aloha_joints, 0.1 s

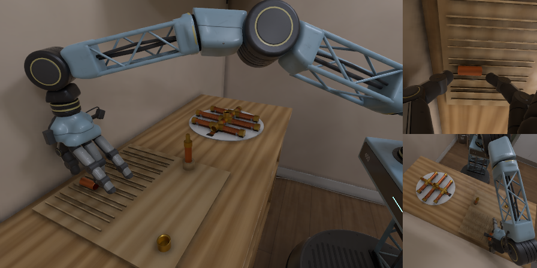R joints -6 63 28 43 -25 78 -146, 937 255 60, -1 0 -100, -99 16 1, 62, tips 0 -44 175, 30 124 157, 0 41 178, -30 124 157. Torso joints 327. Base. Camera 498 631 437, 25 -85 -47, -96 -29 1
[-0.113, 1.104, 0.484, 0.755, -0.432, 1.360, -2.540, 0.40, 0.000, -0.044, 0.175, 0.030, 0.124, 0.157, 0.000, 0.041, 0.178, -0.030, 0.124, 0.157, 0.327, 0.000, 0.000, 0.000]

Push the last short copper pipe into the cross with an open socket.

[-0.109, 1.113, 0.481, 0.776, -0.434, 1.331, -2.536, 0.41, 0.000, -0.044, 0.175, 0.030, 0.125, 0.157, 0.000, 0.041, 0.178, -0.030, 0.124, 0.158, 0.327, 0.000, 0.000, 0.000]
